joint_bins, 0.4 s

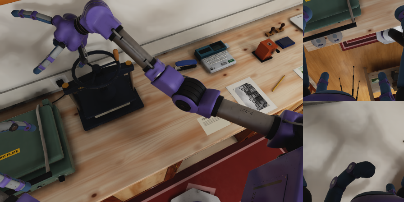R joints 76 2 48 44 -81 3, 971 -200 425, 79 30 -53, 50 19 85, 195, tips 0 -142 158, 140 0 161, 0 140 161, 26 0 113. L joints 107 -2 8 124 150 -154, 767 204 447, 2 -8 -100, -12 -99 8, 195, tips 0 110 179, 110 0 179, 0 -110 179, -110 0 179. Camera 348 126 979, 24 -45 -86, -88 -48 0

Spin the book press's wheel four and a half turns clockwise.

119 129 133 129 133 123 255 128 128 128 128 128 128 128 128 128 128 128 128 128 128 128 128 129 128 255 128 128 128 128 128 128 128 128 128 128 128 128
